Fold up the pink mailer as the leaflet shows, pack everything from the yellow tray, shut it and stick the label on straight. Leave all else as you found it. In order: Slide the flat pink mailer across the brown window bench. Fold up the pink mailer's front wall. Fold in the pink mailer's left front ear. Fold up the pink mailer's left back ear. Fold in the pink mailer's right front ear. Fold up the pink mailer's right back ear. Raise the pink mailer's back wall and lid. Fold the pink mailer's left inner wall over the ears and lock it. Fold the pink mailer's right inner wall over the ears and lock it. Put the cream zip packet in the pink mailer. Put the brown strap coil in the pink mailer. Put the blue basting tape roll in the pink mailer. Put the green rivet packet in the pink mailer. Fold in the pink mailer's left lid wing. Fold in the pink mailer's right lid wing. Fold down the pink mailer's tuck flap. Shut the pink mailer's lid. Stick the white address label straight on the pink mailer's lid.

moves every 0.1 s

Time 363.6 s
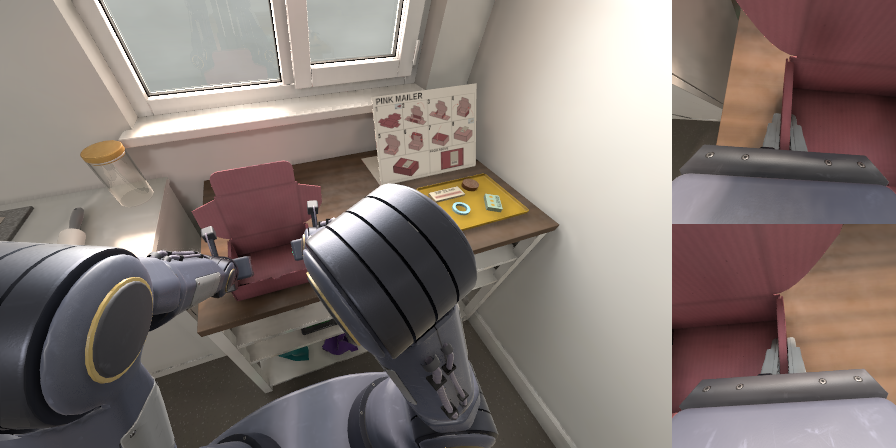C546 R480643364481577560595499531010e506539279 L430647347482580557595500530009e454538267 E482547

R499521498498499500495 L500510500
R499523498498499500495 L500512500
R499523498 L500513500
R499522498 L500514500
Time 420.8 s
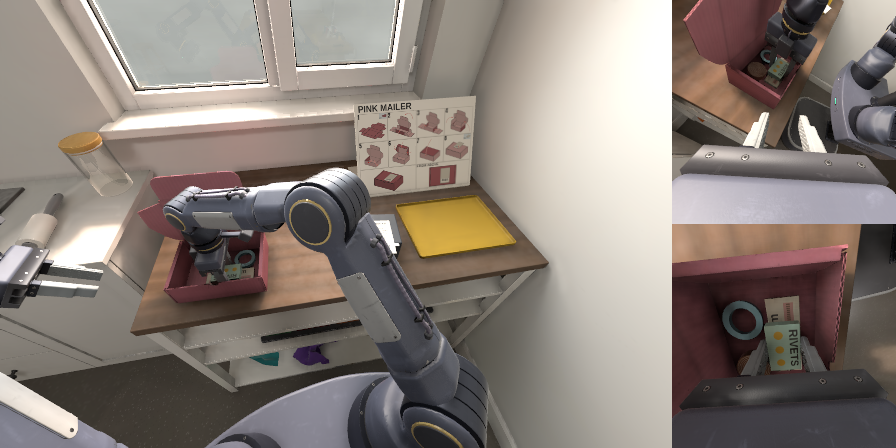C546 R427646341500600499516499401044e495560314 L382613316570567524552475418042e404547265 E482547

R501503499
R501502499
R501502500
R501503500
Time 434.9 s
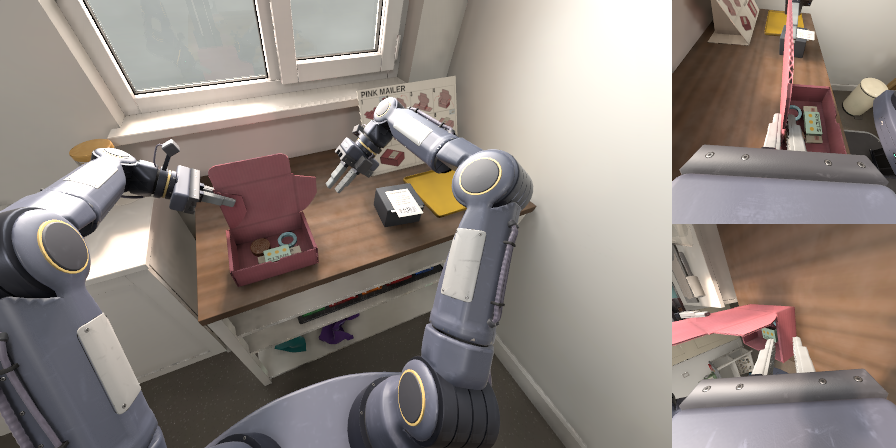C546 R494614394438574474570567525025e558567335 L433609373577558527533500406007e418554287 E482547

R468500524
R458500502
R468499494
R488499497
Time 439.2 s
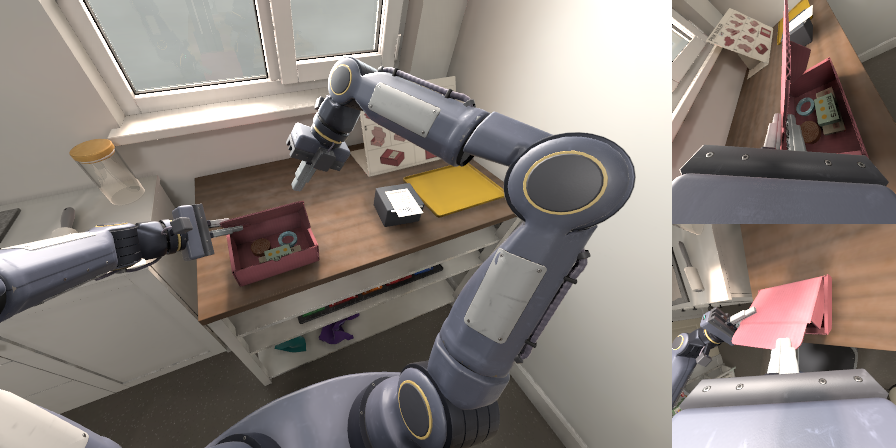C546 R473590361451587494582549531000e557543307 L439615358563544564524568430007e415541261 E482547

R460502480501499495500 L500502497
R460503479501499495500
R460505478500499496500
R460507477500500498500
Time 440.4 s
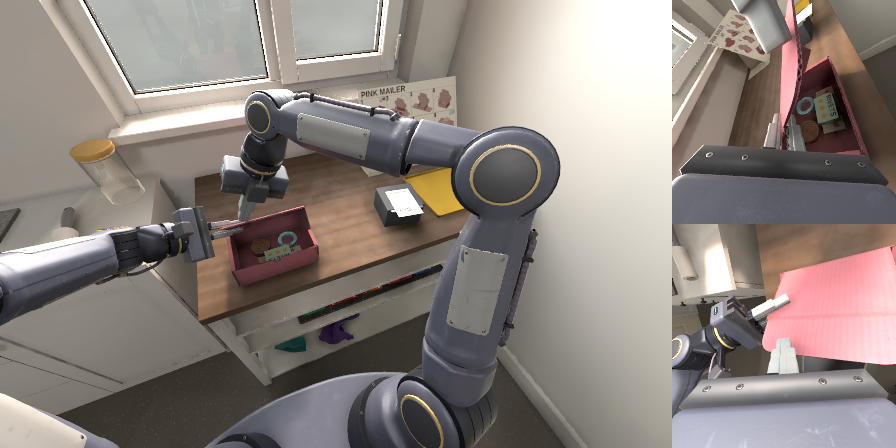C546 R449598345456590494584543532000e543544313 L439616358563544565523569431007e415540260 E482547

R506527486 L501502498
R505527490 L502504498501500500500e487504497
R503524496 L502503498501500500500e472509490
R501522499 L501500498502500500500e465513487
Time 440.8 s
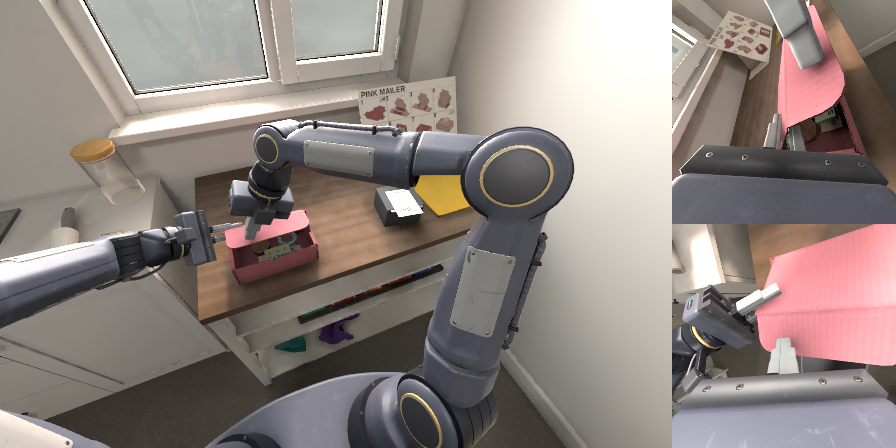C546 R450608342456590494584543532000e546544312 L439618357562543566521571433007e409542259 E482547

R500520501 L503505497501501500500e463517489
R499516503 L505506496502501500500e461521490
R499515504 L503501495503501500500e460524487
R498517506 L503502495504501500500e458530487
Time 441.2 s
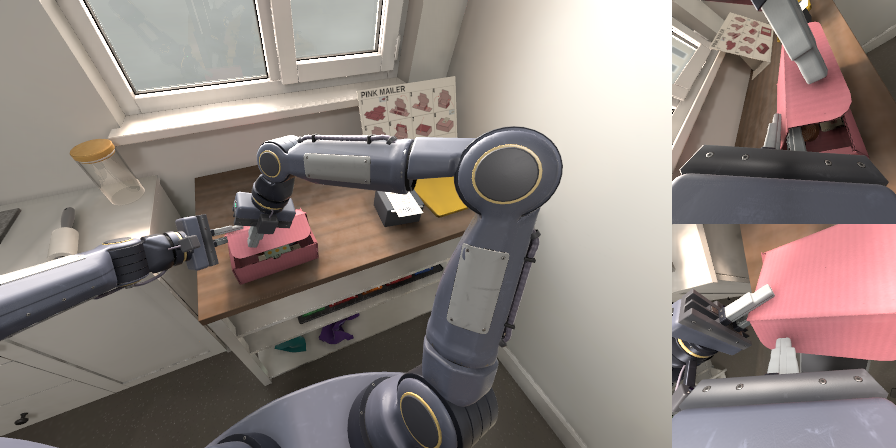C546 R450615342457590494584543533000e545545314 L439619357560541569520576437007e393551253 E482547

R498519507 L503502493507501501500e457536487
R498519506 L503503492509501501500e457543488
R499519505 L504504492510502502500e459548490
R500517502 L505506492511502503500e464551493
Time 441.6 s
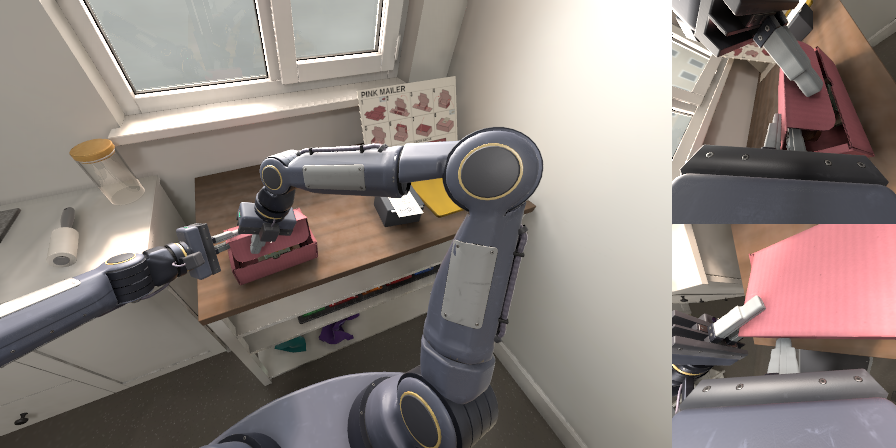C546 R449623344457590494584543533000e544547317 L440621355558534574516584449007e375568247 E482547

R502514499 L505507492511502503500e470550495
R503513497 L504508493511502503500
R503512496 L504509494511502503500
R502510495 L504509494510502503500
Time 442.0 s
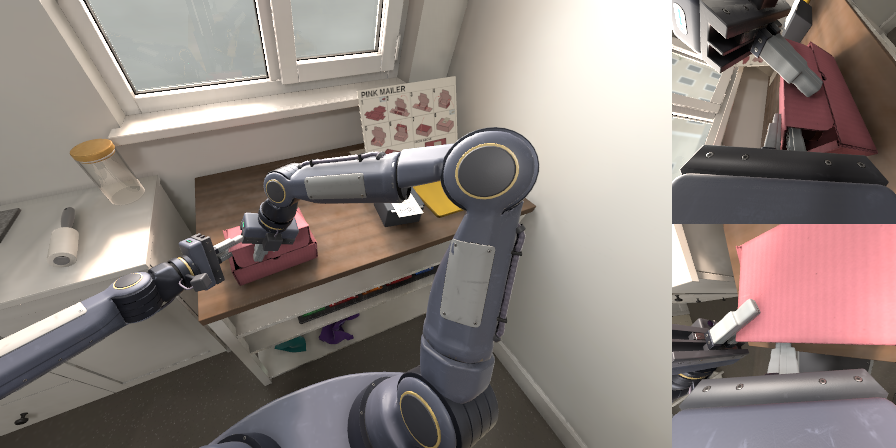C546 R450628342457590494584543533000e543547317 L440624353557525579511592463007e364588245 E482547

R502508495 L504508495509501503500
R504496492 L503506497506501502500
R506480487
R505469490
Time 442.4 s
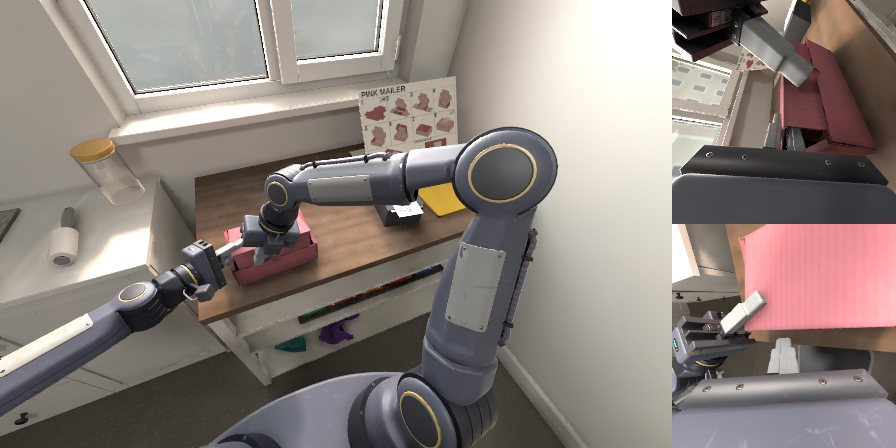C546 R452624338457590494584543533000e545546315 L441626352557521580508595470007e361598244 E482547

R502466500
R498476515 L502500499
R496491528
R496506531
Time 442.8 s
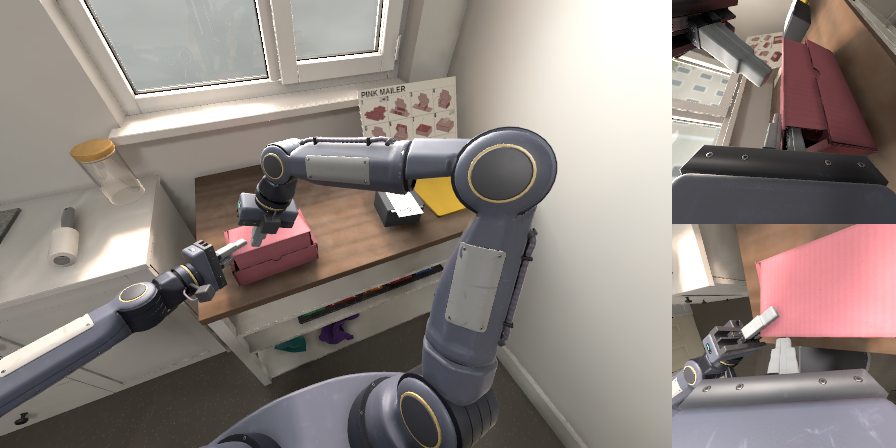C546 R451617346457590494584543533000e545545315 L441626352557520580508595470007e361598244 E482547

R497516527
R498516516
R499512506
R500505500501500500500
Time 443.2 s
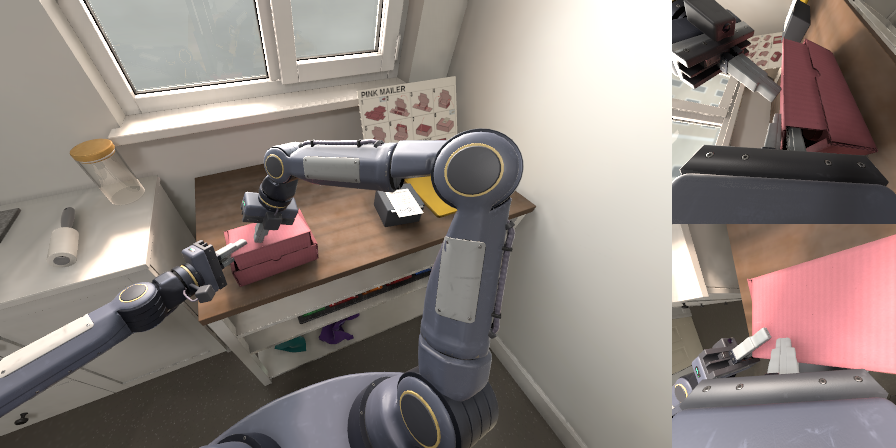C546 R449622352457590494584543533000e542549320 L441626352557520580508595470007e361598244 E482547

hold
L502500500500500500500
hold
hold
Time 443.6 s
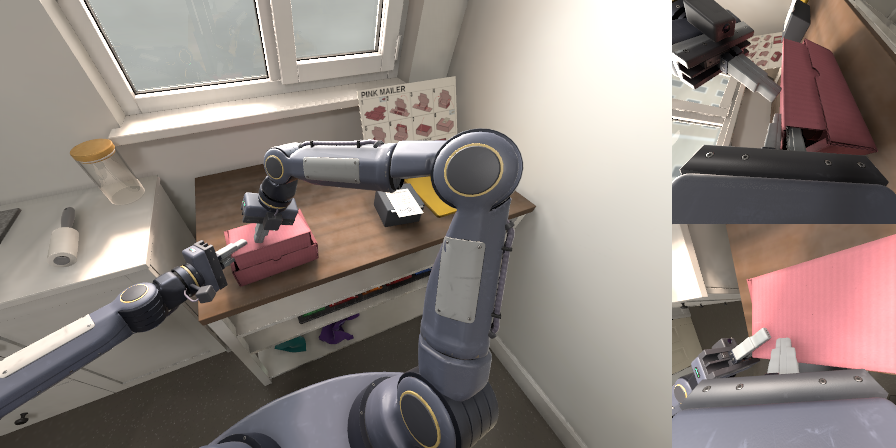C546 R449623352457590495585542533000e542549320 L441626352557520580508595470007e361599244 E482547

R501501499 L501499499500500500517
hold
hold
hold
L501499500
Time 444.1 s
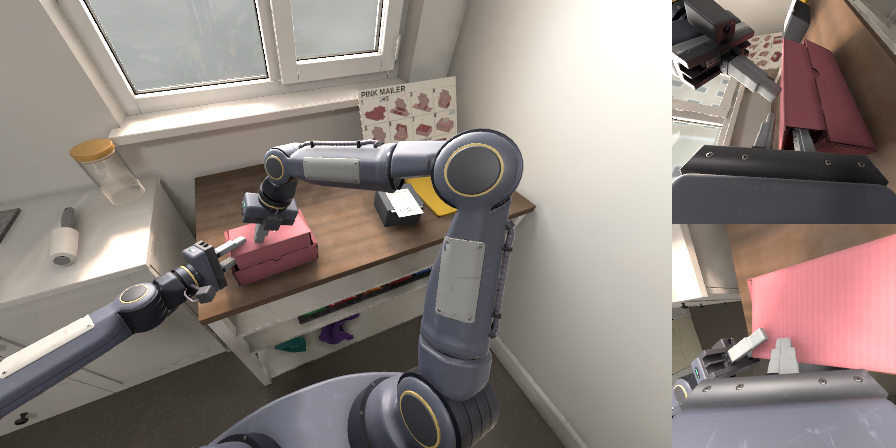C546 R449623352457590495584542533000e542549320 L441626352557520580508595470024e361599244 E482547

hold
hold
L500499499
L497499498
L490500495
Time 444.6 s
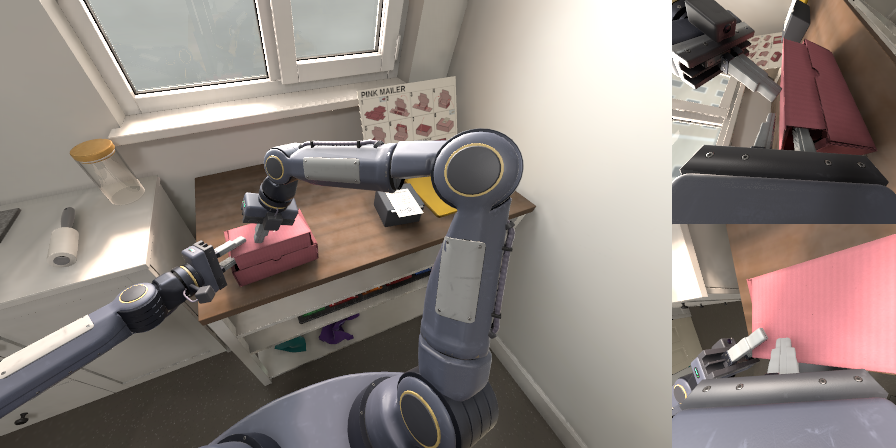C546 R449623352457590495584542533000e542549320 L441626351557520580508595470024e361599244 E482547

L481501492
L473500490e499502473
L468499488e500505469
L466498488497499498500e501502468
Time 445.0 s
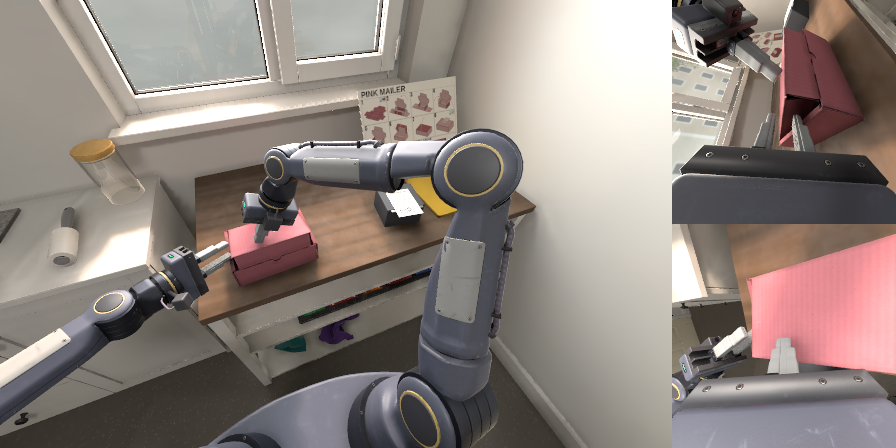C546 R449623352457590495584542533000e542549320 L429627347557520580508595470024e361599232 E482547

L467494489494496495500e504495472
L475493494491493493500e505487482
L486495500489492492500e506477493
R501502499 L493496503488491491500
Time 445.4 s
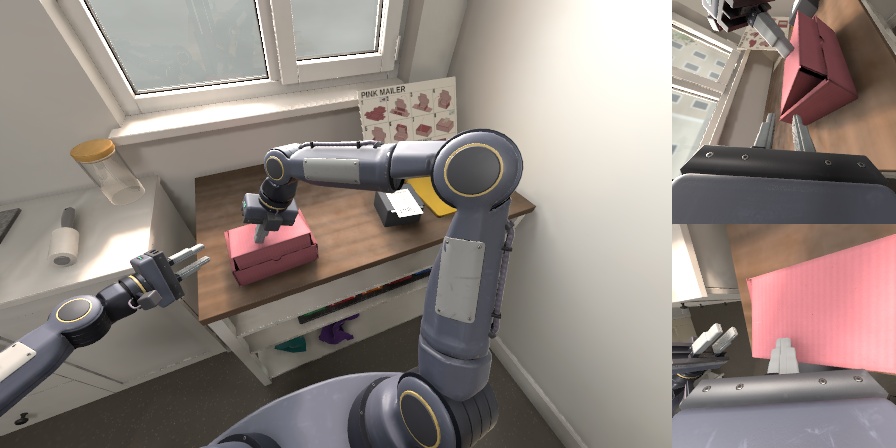C546 R450623352457590495585542533000e542549320 L418625345552525582520589460024e363594224 E482547

R501504498 L496496504487490490500
R502507498 L497496504487490490500
R502509498 L497497504487490490500
R502509498 L497497504487490490500
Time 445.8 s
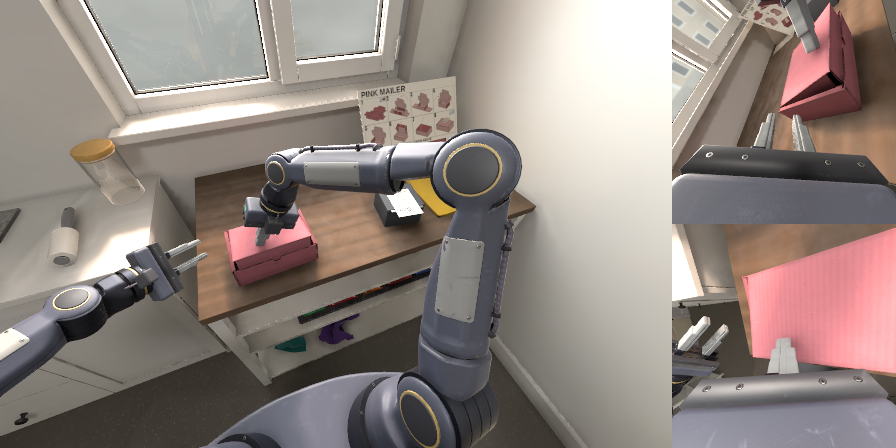C546 R450626352457590495584542533000e542549321 L416623347544534583540576448024e368580227 E482547

R501509498 L498497504487490490500
R501509498 L498497504487490490500
R501508498 L499497504487490490500
R501507499 L499497504487490490500
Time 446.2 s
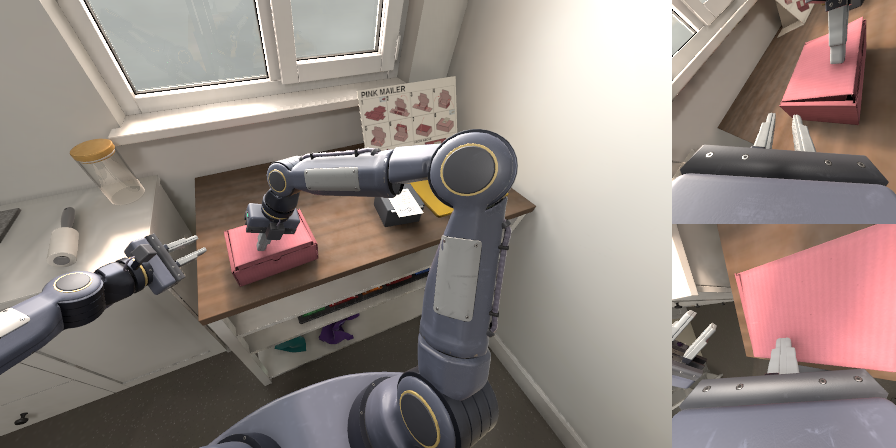C546 R450629351457590495584542533000e541550321 L415622349538544582559557442024e377565231 E482547

R501506499 L499498504487490490500
R501505499 L499498504487490491500
R501504499 L500498503487491491500
R501503499 L499497503487491490500
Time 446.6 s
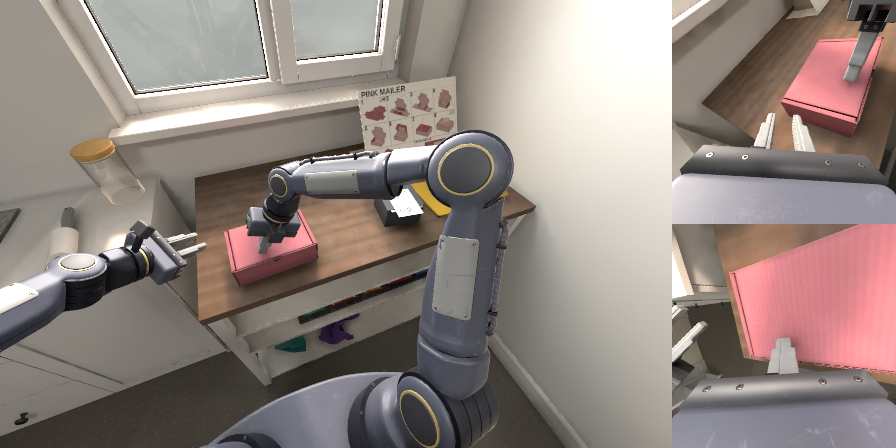C546 R450632351457590495584542533000e541551322 L414622351533554577574536443024e388553237 E482547

R501503499 L499497503487490490500
L499496503487490490500
L499496503487490490500
L499497503486490490500
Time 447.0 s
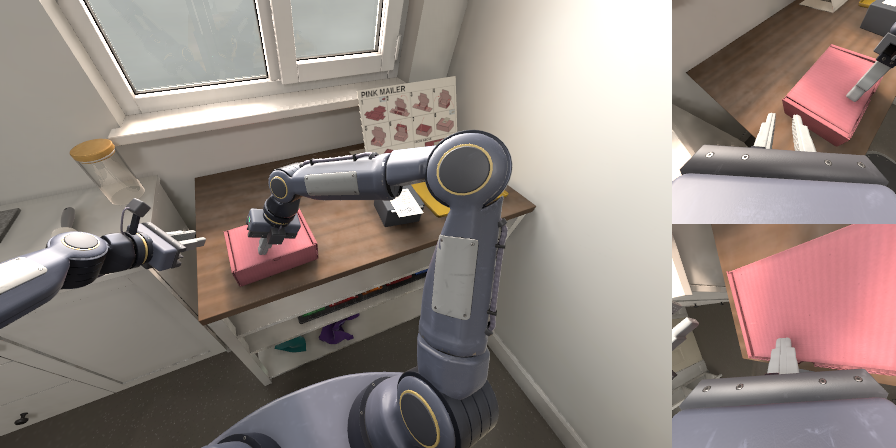C546 R450633351457590495584542533000e541551322 L413621352532563571586512450024e397546242 E482547

L500498503487490490500
L500498501491493493500
hold
hold
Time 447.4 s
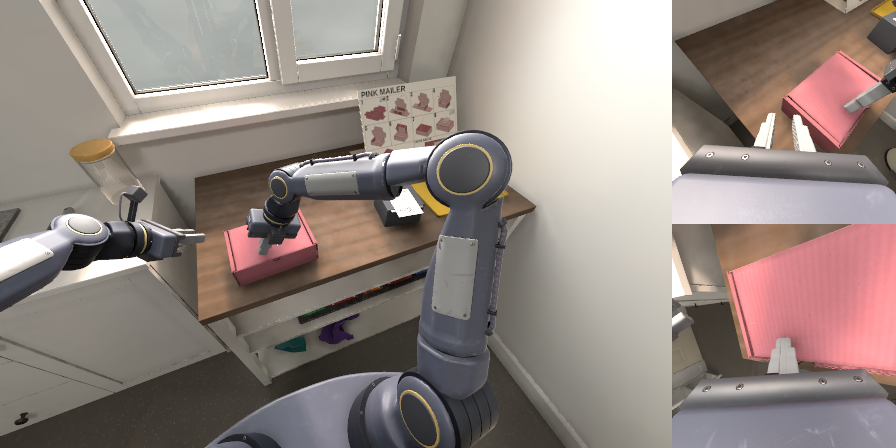C546 R450633351457590495584542533000e541551322 L413620353532569565591497458024e399545245 E482547

R500489499500500500524e503500500 L501499501496497497476
R502478500500499500500 L501498502492494494500
R513472506504496500500 L501498502491493493500
R525474511508492500500 L501498502491493493500
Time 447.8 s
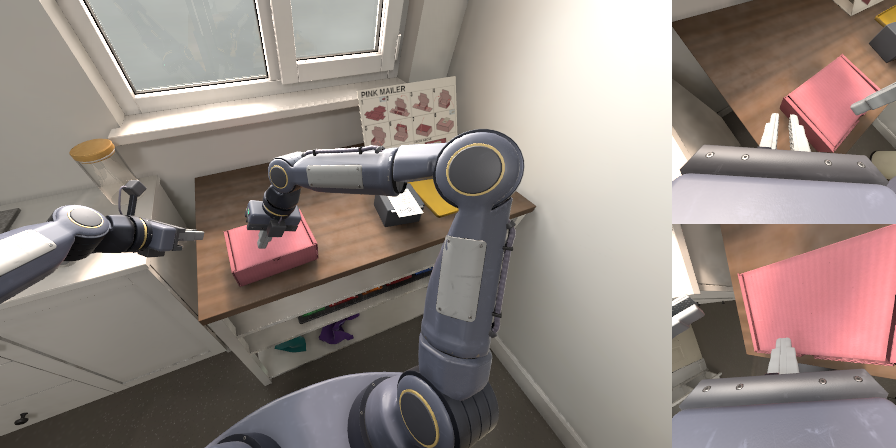C546 R452625352457590496584542536001e544549320 L413620354532573560593487466007e400545247 E482547

R536483517510490501500 L501498502491493493500
R541492520512488501500 L502498502491493493500
R542497520513487501500 L502498502491494493500
R542497520513486500500 L501498502491494493500
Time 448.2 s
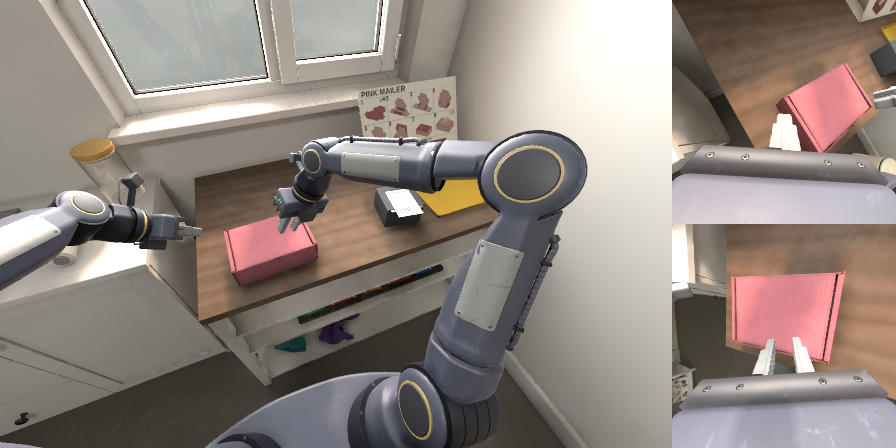C546 R468621360456590504575535556024e556547314 L413619355535577553594473478000e400545251 E482547

R543498521513486500500 L500498502491493493500
R542498520512487501500 L501497502491493494500
R543497520513487501500 L501497502491493493500
R543497521513487500500 L501498502491493493500
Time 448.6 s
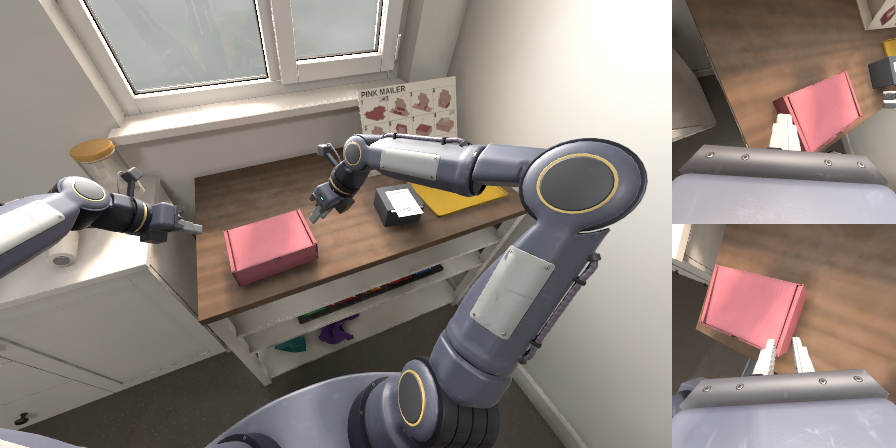C546 R487620369453588512561523576024e565546307 L413618356538580546592461493000e400546255 E482547

R543497521513486500500 L501498501491493493500
R542497521513486500500 L501497502491493493500
R542497520513487501500 L501497502491493493500
R541497520513487501500e518507495 L501497502491493493500
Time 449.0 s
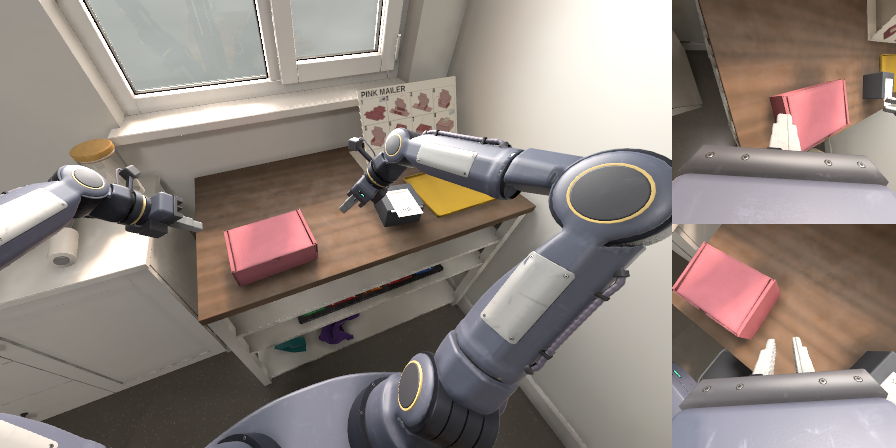C546 R505619379449584518544507589024e573547303 L414617358542582539587451509000e400548260 E482547

R541497519514487500500 L501497502491494493500
R539497518514487500500 L501497502491494493500
R535497514515488500500 L501498502491493493500
R528497510515491500500 L501497501492493494500
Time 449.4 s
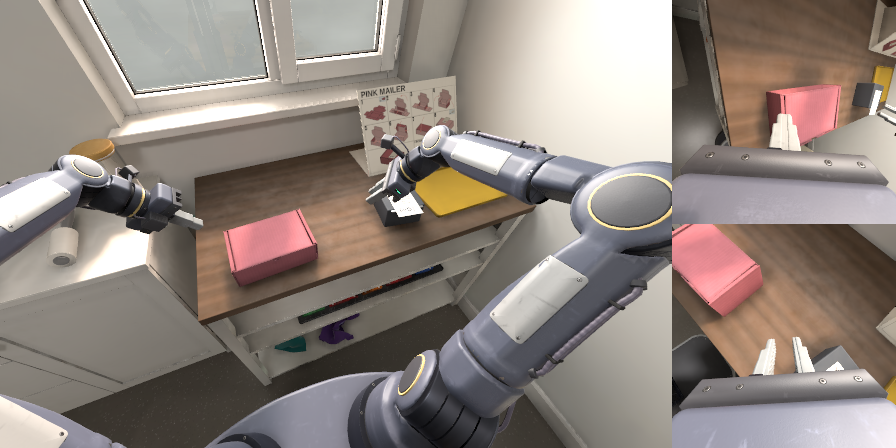C546 R522617387445579525527488596024e579550301 L414616359547582532580445524000e399550264 E482547

R523497505517492500500 L501498500495496496500
R518497501518493500500
R514498498519495500500 L500499499500500499500
R512499496519497500500
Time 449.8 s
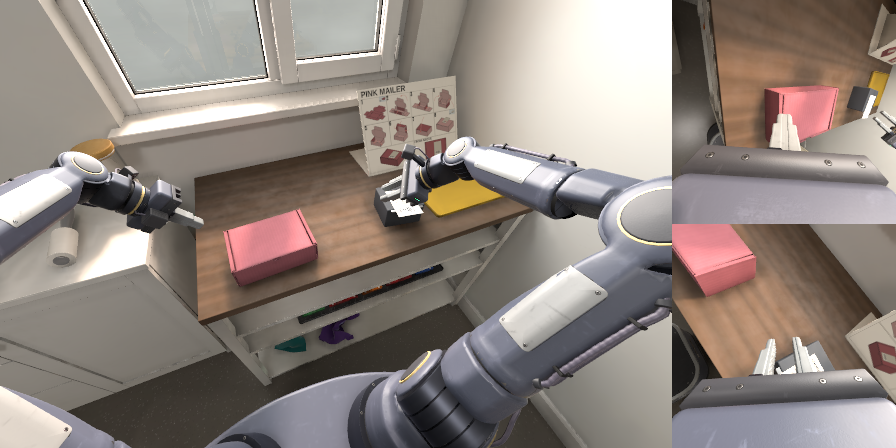C546 R530617388441571540517463591024e583549293 L414616359549582530577443530000e399551266 E482547

R511500494518498498500
R513501492518499496500e505497478
R514503490518501494500e506498477
R515505489517503493500
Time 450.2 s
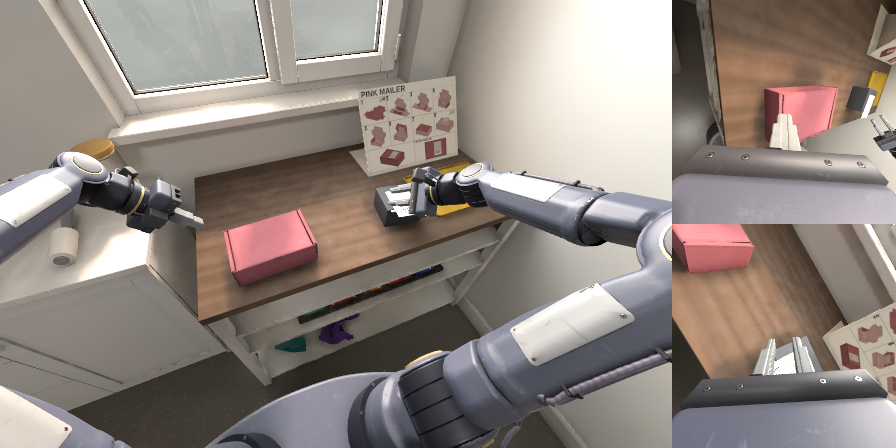C546 R536617386444560557514439578024e585547284 L414616359550581530576443529000e399551266 E482547

R516506488516503492500
R517506487515504491500
R517506487515505490500
R516506486515505490500
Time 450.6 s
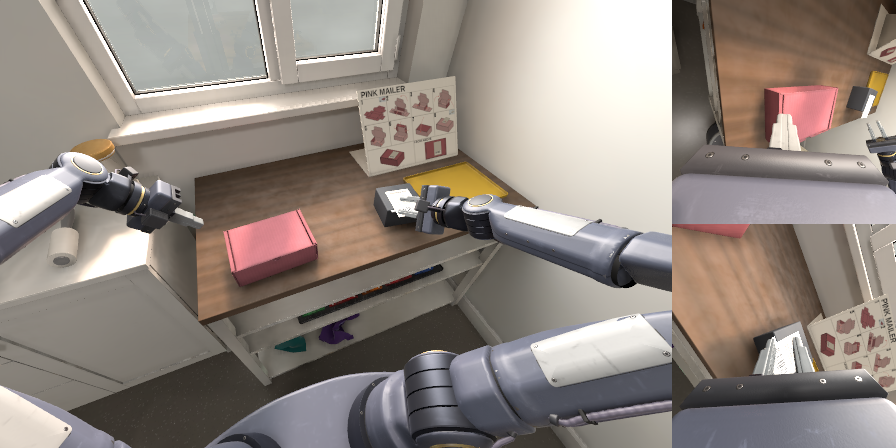C546 R543620381456552573509421561024e593552274 L414616359550581530576443529000e399551266 E482547

R517506486515505490500
R517506487515506491500
R516507488515506491500e527533486
R515508490515506490500e522529492
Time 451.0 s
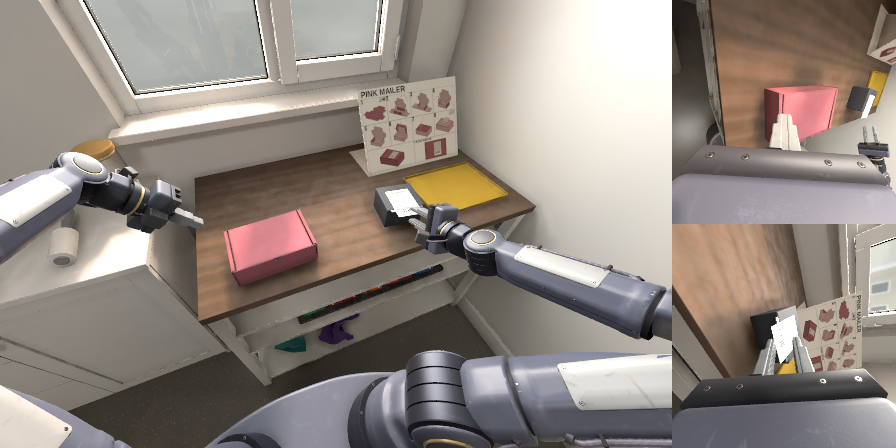C546 R550624375469539587501409541024e606566265 L414616359550581530576443529000e398551266 E482547

R511510500513505491500e518525508
R506512509510504494500e515522521
R503509508506502496500e508514518
R501503502
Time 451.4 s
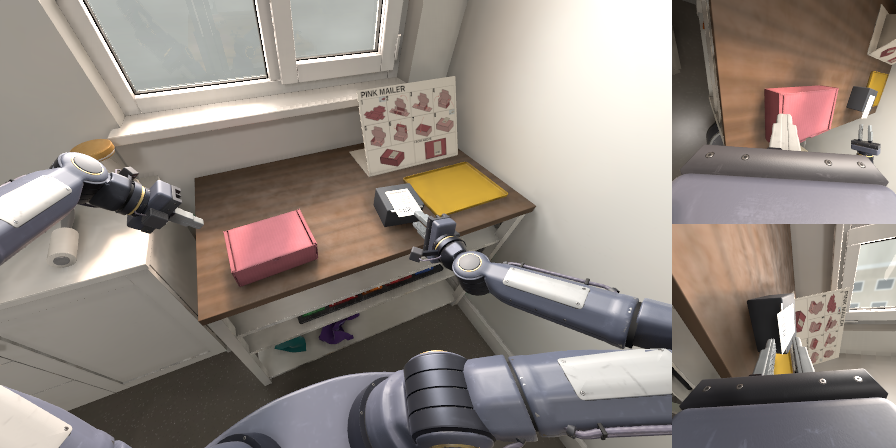C546 R553628377477528593494404527024e612575270 L414616359549581530576443530000e398551266 E482547

hold
hold
R498503506e498498512
R497507513e497499523
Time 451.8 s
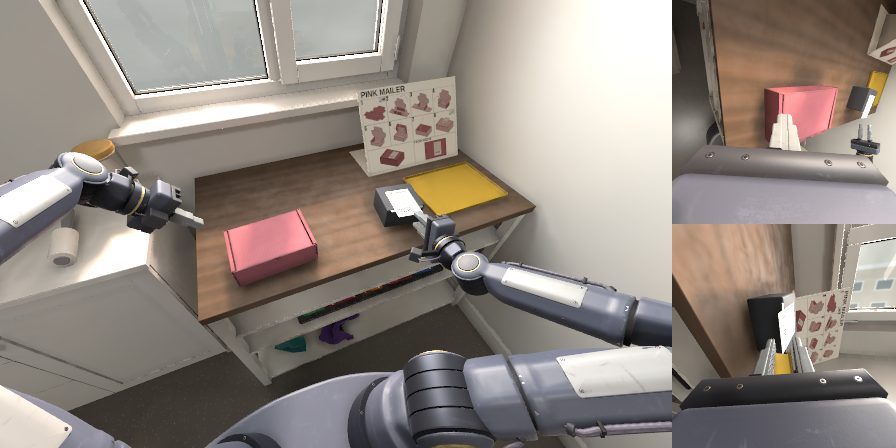C546 R553629378477528593493404527024e612575272 L414616359549581530576443529000e399551266 E482547

R496507517e498502526
R497505518e500504523
R497502518
R496501516
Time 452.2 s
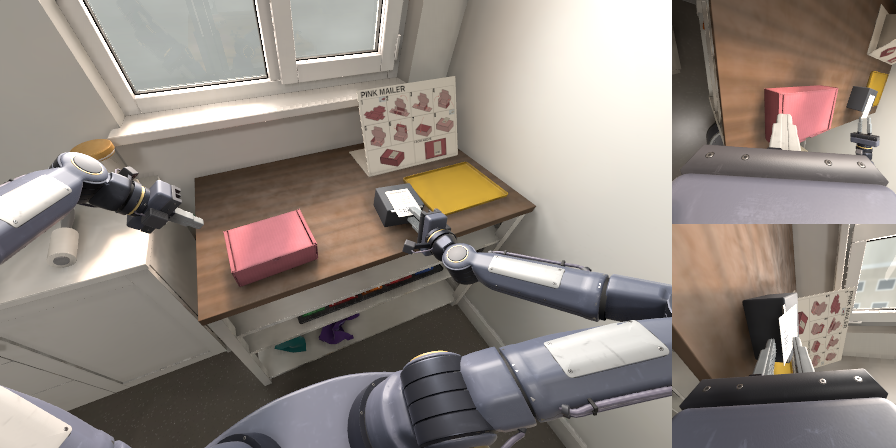C546 R551631386477528593493404527024e611576282 L414616359549581530576443529000e398551266 E482547

R497500509
R499499503
hold
hold
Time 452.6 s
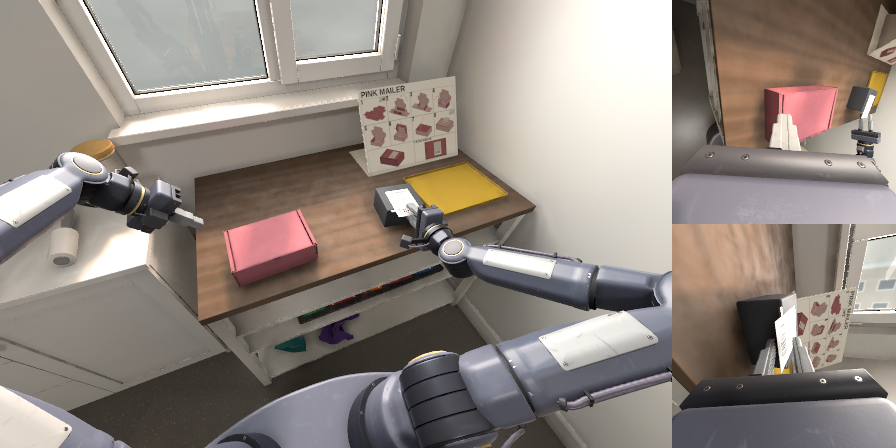C546 R550631389477528593493404527024e611576285 L414616359549581530576443529000e399551266 E482547

R499498498500500500476
R500497498
R500497499
hold
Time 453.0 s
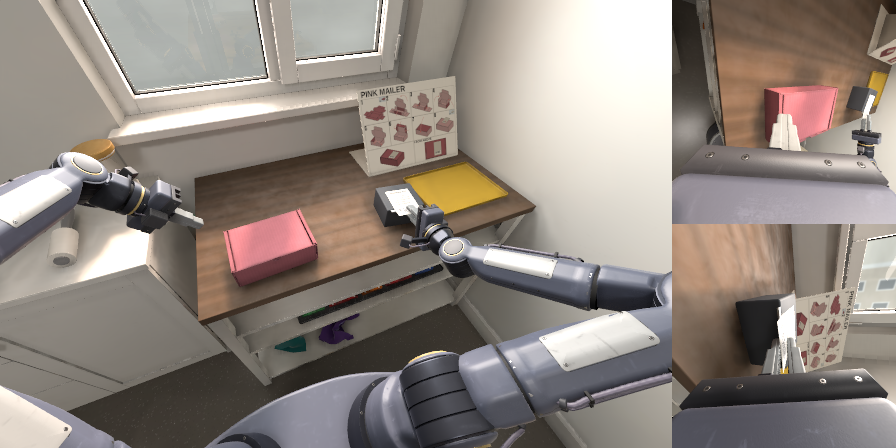C546 R550631389477528593493404527002e610575285 L414616359549581530576443529000e399551266 E482547

hold
R500500499
R500493499
R500483498
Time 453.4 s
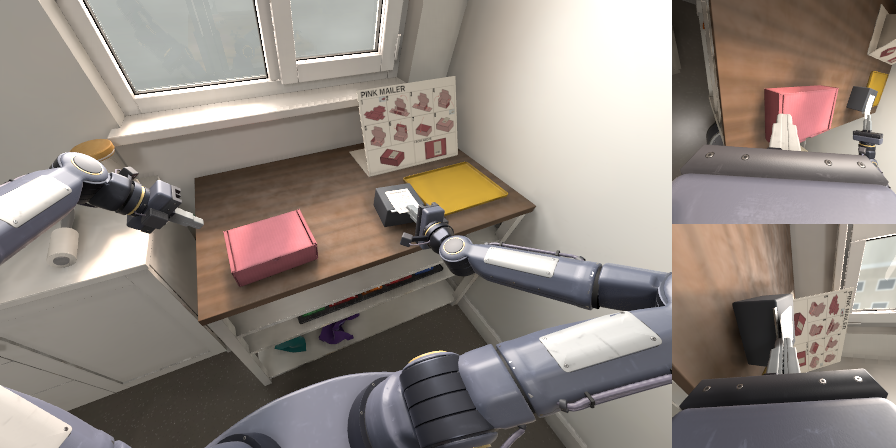C546 R550629389477528593493404527000e610574284 L414616359549581530576443530000e398551266 E482547

R499467493499500500500
R493457487498498499500e470456470
R473466487497495499500e469462483
R454483491498492499500e475475505
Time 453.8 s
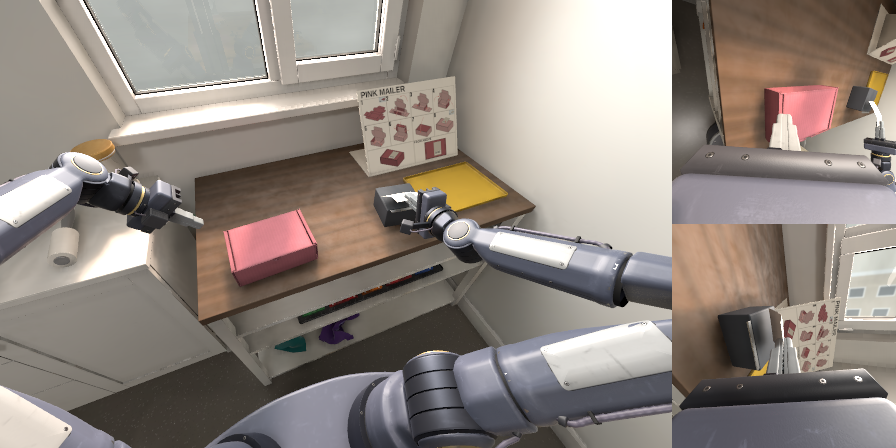C546 R543615385473532591491405530000e599558276 L414616359550581530576443529000e399551266 E482547

R445493495499490500500e480484520
R444497496499490500500e483489527
R444500496499490500500e484493530
R444500495499490499500e483495532
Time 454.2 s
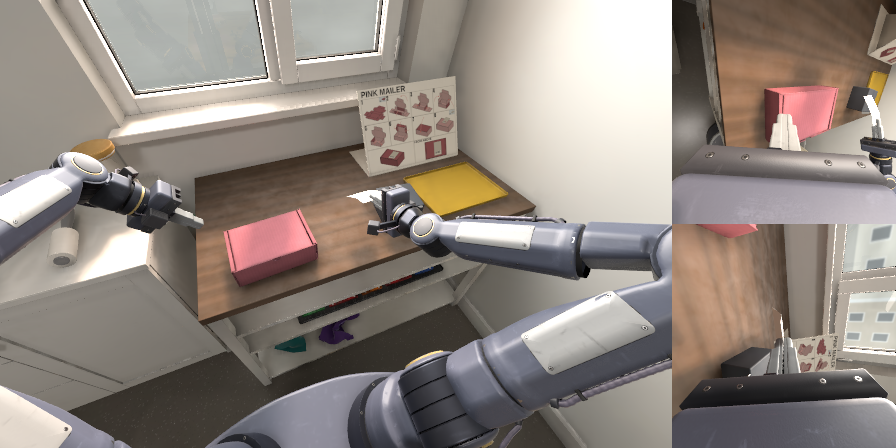C546 R518614383460533586486406530000e590552286 L414616359549581530576443529000e399551266 E482547

R444500494499491499500e480495531
R445499491499493500500e479496531
R446498486e477497530
R447498481499499500500e475498531
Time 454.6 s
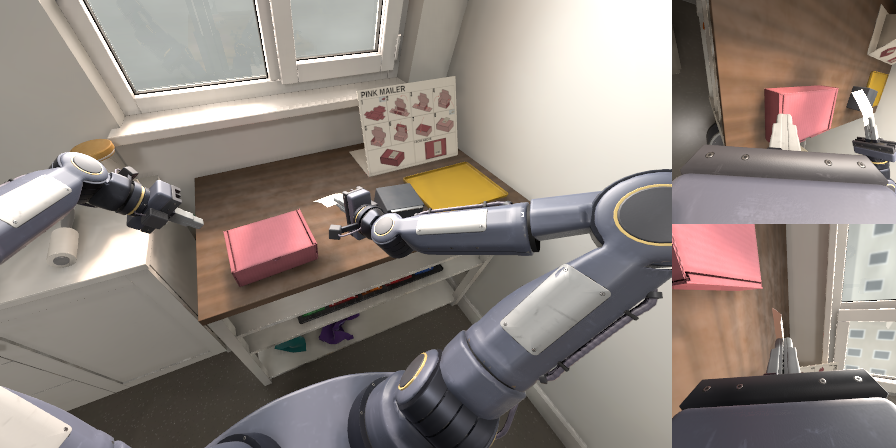C546 R495614379454534582484406530000e581550299 L414616359549581530576443529000e399551266 E482547

R449498477499501499500e473501533
R451498475499503499500e471504537
R452498474499503499500e465508539
R451498474499503500500e459510540
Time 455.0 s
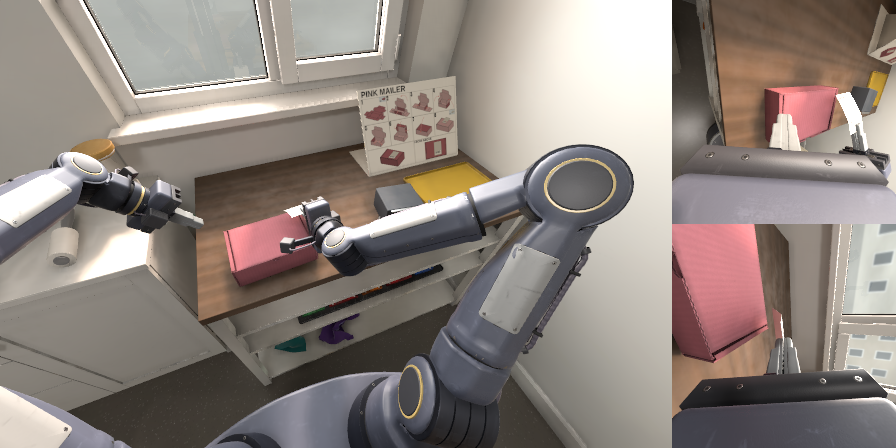C546 R474614369458536583484407532000e568552315 L414616359549581530576443529000e399551266 E482547

R450497474499503500500e451511537
R455498476499503499500e450510529
R472498484
R490499494
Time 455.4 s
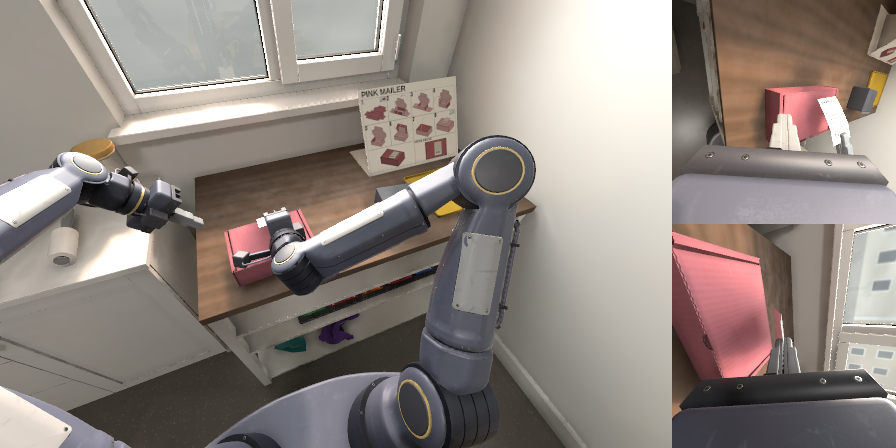C546 R459613361461538584484407534000e550555326 L414616359550581530576443529000e399551266 E482547

hold
hold
R502508497 L520503507500499500500
R503518495 L540507515500497500500
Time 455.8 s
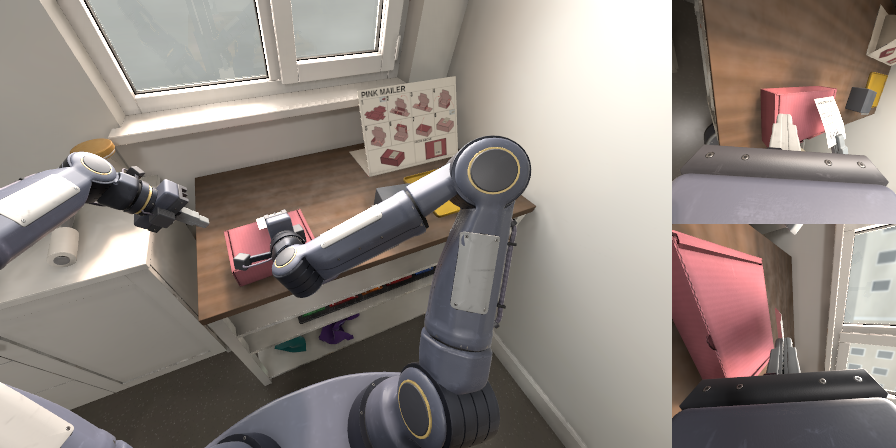C546 R459616360461538584484407534000e549556327 L420617361549581531576442530000e400551267 E482547

R504522494 L549509519500497500500
R505521491e490512513 L548509518500497500500
R505521490e490513514 L547509518500497501500
R504519492e489513511 L546509518
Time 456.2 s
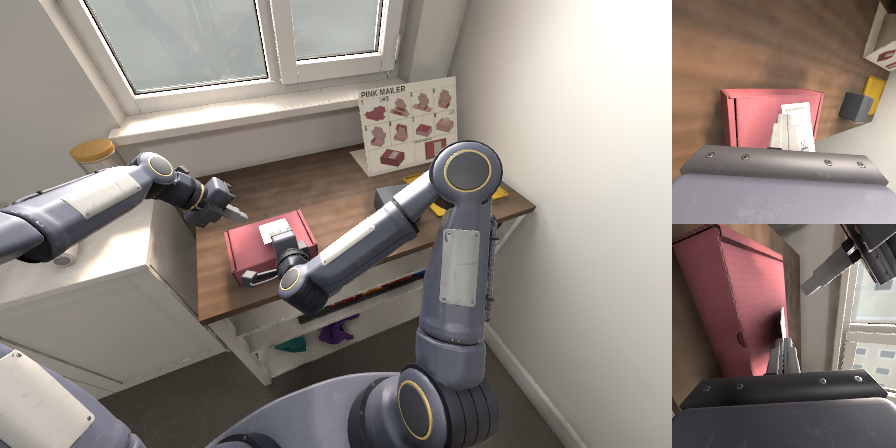C546 R461626357461537584484407534000e545561332 L440622370547582532575443534000e405551274 E482547

R502512495 L546511519501499500500
R501504498 L541511517
L526506510
L510501503
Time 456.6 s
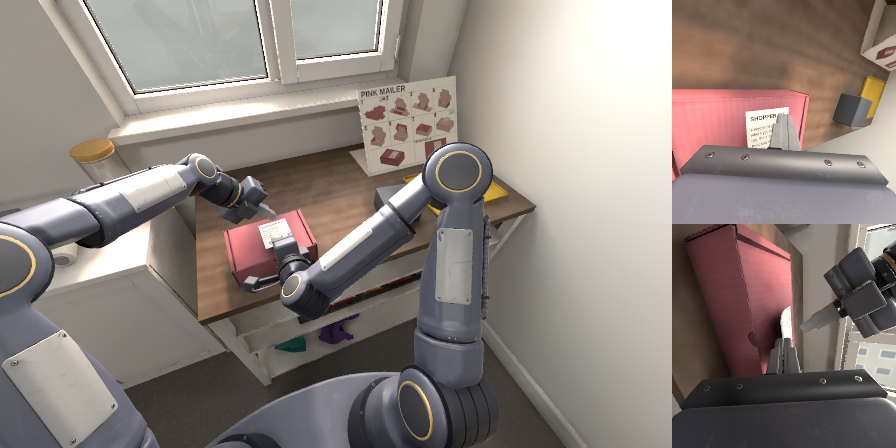C546 R461628356461538584484407534000e543562334 L454625376547582533575443534000e412553283 E482547

hold
hold
hold
hold
R499499501500501500500 L500503499
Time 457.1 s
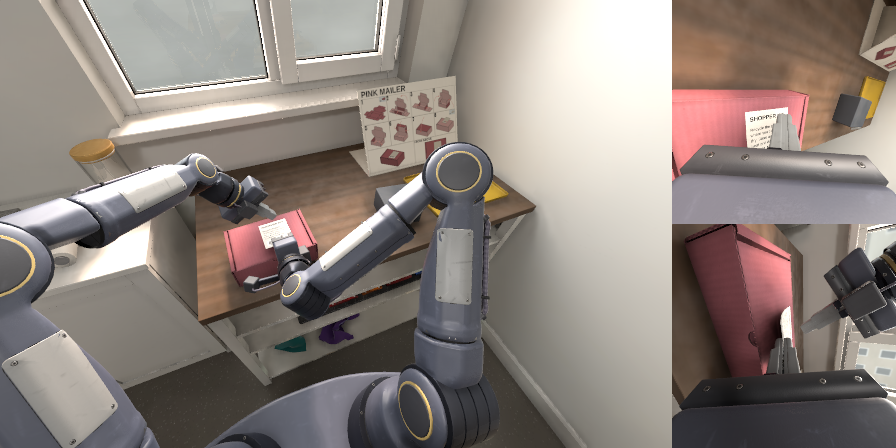C546 R461628356461538584484407534000e543562334 L454625376547581534575443534000e412553283 E482547

R499498503 L500506499
R499499503 L500508499
L500507499
R499500500
